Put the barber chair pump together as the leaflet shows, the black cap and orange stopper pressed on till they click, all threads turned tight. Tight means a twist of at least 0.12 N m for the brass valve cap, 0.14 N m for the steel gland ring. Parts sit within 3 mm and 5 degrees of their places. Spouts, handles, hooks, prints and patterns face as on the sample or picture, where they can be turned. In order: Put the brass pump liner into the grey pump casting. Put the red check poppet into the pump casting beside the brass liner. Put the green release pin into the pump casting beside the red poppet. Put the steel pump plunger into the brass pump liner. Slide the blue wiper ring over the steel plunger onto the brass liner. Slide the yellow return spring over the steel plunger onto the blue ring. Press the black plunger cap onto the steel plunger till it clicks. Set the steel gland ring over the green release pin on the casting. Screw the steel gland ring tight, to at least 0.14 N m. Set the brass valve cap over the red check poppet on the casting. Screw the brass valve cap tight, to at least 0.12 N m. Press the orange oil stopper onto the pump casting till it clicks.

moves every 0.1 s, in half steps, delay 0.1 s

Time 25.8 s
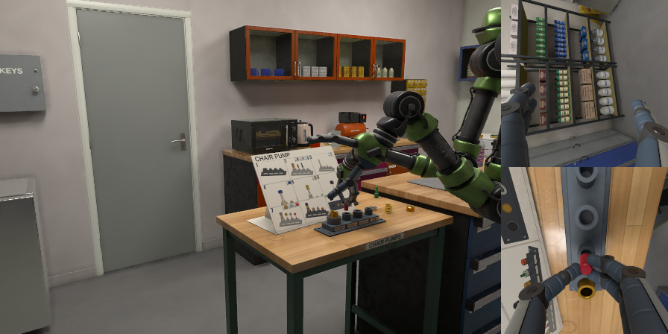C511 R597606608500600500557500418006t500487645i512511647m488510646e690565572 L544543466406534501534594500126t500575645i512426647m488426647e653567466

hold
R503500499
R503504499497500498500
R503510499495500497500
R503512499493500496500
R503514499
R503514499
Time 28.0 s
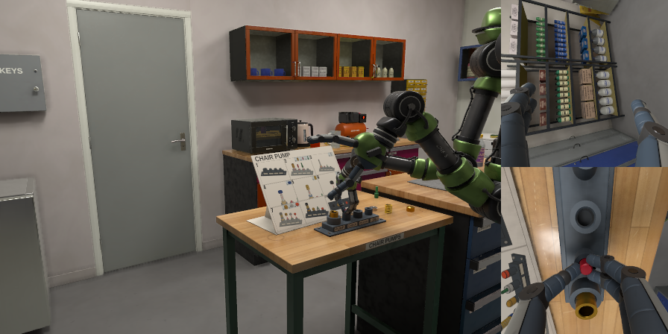C511 R597616608502600497557496418006t500487645i512511646m488510646e689565573 L544543466406534501534594500126t500575645i512426647m488426647e653567466

R502500501500502500500t500502499i500497499m500498499
Rt500499500i500501500m500501500
Rt500498500i500502500m500502500
Rt500497500i500503500m500503500
Rt500495500i500504500m500504500
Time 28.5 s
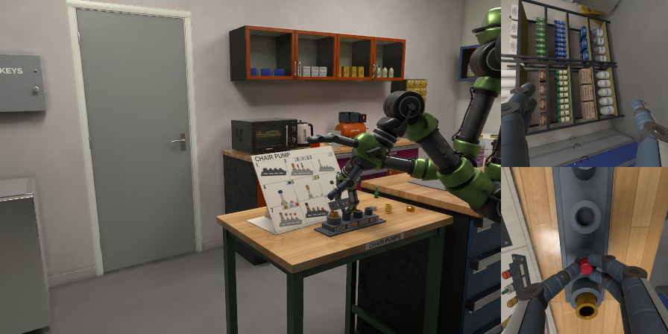C511 R597616608502600497556496417010t500486644i512513647m488512647e689565573 L544543466406534501534594500126t500575645i512426647m488426647e653567466

Rt500491501i500508500m500509500
R503498499t500494501i500509500m500509500
Ri500509500m500506500
R503496499i500505500m500502500
R501494498i500499500
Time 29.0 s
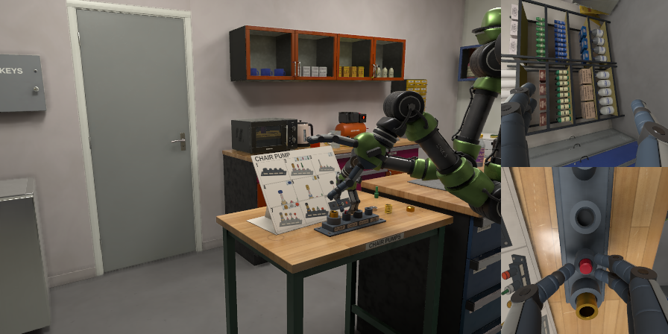C511 R597616608502600497556496417027t500478645i512523647m488521646e689565573 L544543466406534501534594500126t500575645i512426647m488426647e653567466

R502486501
R505470503500502500500
R518458513500504500500t500503500i500496500m500497500
R544458536500508500500t500504499i500498499
R575466558500514500500t500501500i500499500m500499500
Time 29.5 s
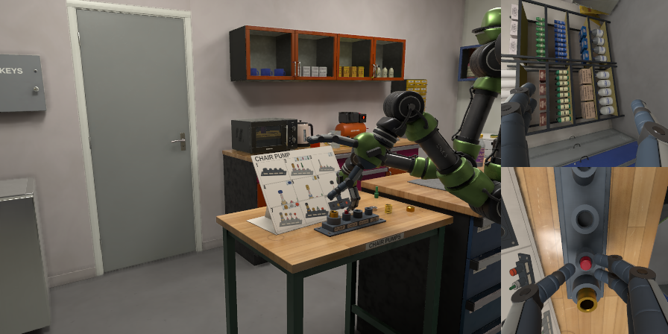C511 R598612609502600497555496417024t500479646i512520647m488520646e689565573 L544543466406534501534594500126t500575645i512426647m488426647e653567466

R598478577500520500500t500503499i500498499m500498499
R612486590502526501500t500500501i500500501m500499500
R611492599502528501500t500502500i500499500
R609496607503530499500t500499501m500500501
R601496612503530499500t500499500
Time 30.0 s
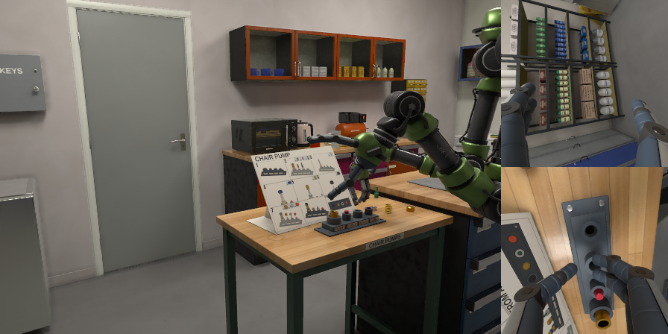C511 R616608625501600497543497410020t500482645i512519646m488518646e699567572 L544543466406534501534594500126t500575645i512426647m488426647e653567466

R595496617503532499500
R590496623503532499500
R585498627503530499500
R581498630503530499500
R575496631503528499500
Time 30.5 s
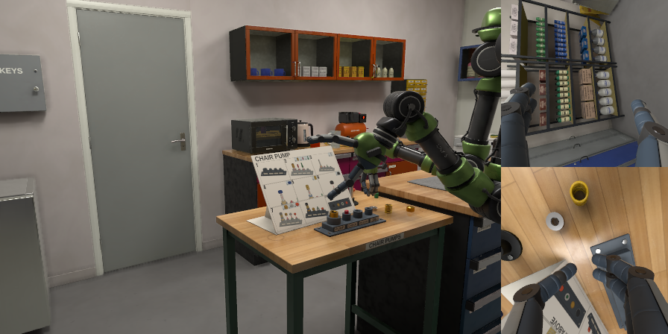C511 R634607648501600497523497403021t500481646i512518646m488518647e701567574 L544543466406534501534594500126t500575645i512426647m488426647e653567466

R572496634503526499500
R569496634503524499500
R568496636503522499500
R568496636503520499500
R568494636503518499500
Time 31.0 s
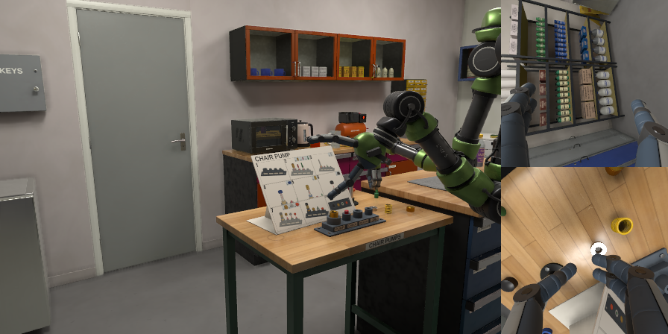C511 R647607674500600498507498400021t500481646i512518646m488518647e696565585 L544543466406534501534594500126t500575645i512426647m488426647e653567466

R568496636503518499500
R568496636503516499500
R564498634503514499500
R561500627503512499500
R555504614502510501500
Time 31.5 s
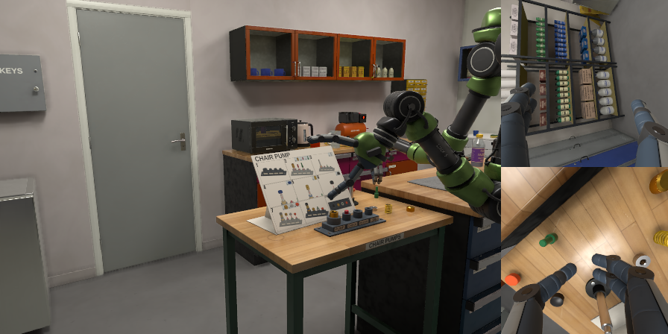C511 R659607700501600499496499400021t500481646i512518646m488518647e693559602 L544543466406534501534594500126t500575645i512426647m488426647e653567466

R546510590502508501500
R534512564502506501500
R521510536
R510504515503502499500
hold
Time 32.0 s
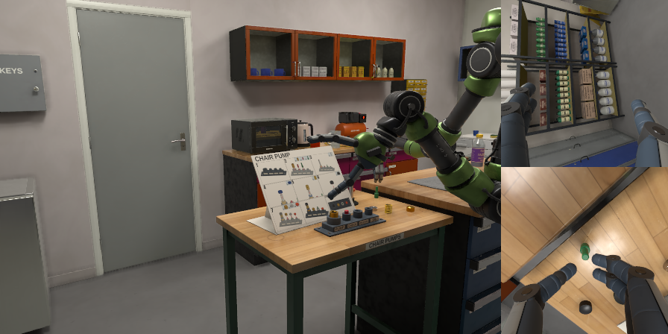C511 R667609716500600499491499400021t500481646i512518646m488518647e693552616 L544543467406534501534594500126t500575645i512426647m488426647e653567466

hold
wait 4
R500496496
hold
hold
hold
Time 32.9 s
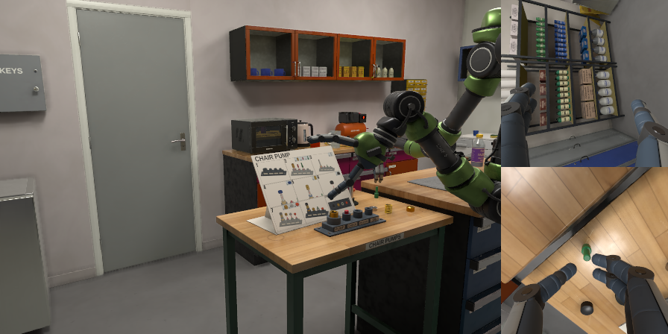C511 R667609716500600500491500400021t500481646i512518646m488518647e692552616 L544543466406534501534594500126t500575645i512426647m488426647e653567466

R501512498
R501528498
R501546498
R502558497
R502556497
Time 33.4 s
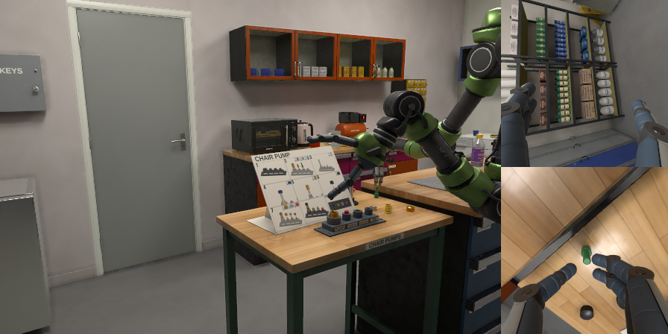C511 R667614716500600500491500400021t500481646i512518646m488518647e692552616 L544543466406534501534594500126t500575645i512426647m488426647e653567466

R502546497t500504500i500497501m500495500
R501528498t500505500i500496501m500494500
R501514498502502501500t500505500i500495500m500494500
Rt500505500i500494500m500494500
R499500497500500500500t500505500i500494500m500494500
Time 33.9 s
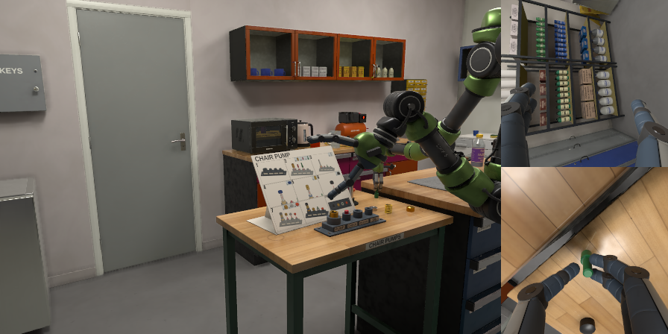C511 R667621716500600500490500400011t500485646i512515647m488513647e692551617 L544543466406534501534594500126t500575645i512426647m488426647e653567466

Rt500505500i500494500m500494500
R499498497500498500500t500505500i500494500m500494500
R502498497t500502499i500498499m500498499
Rt500505497i500496497m500496497
Rt500507496i500494497m500496497
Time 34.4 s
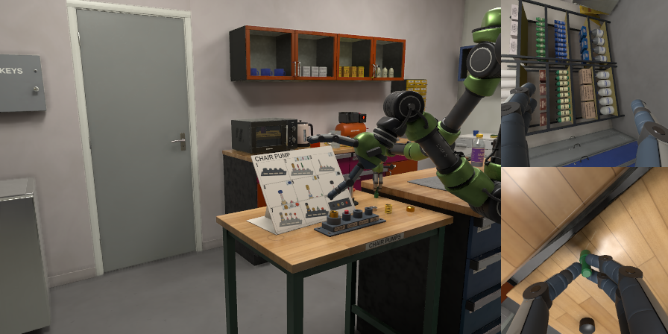C511 R666621716500600500491500400003t500489646i512510648m488507647e692551617 L544543466406534501534594500126t500575645i512426647m488426647e653567466

hold
Rt500506498i500493498
Ri500493497
hold
hold
